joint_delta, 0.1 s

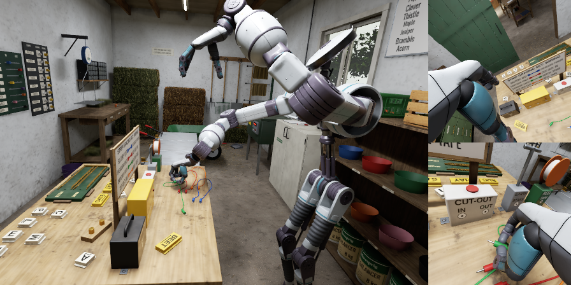R joints 77 40 -89 96 28 -81 125, 761 -191 44, 21 16 -96, 60 -80 0, 0, tips 24 45 132, 27 69 135, 9 56 78. L joints 108 36 -54 99 67 -109 51, 697 138 654, 0 0 -100, -100 0 0, 119, tips 21 14 152, 30 -130 154, 6 -130 154. Torso joints 544. Base. Camera 867 1074 643, -23 -94 -26, -97 23 6

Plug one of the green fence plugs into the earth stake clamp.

R489494519488505434560501t505524486i505478485m500500500 L501500500501500500500500
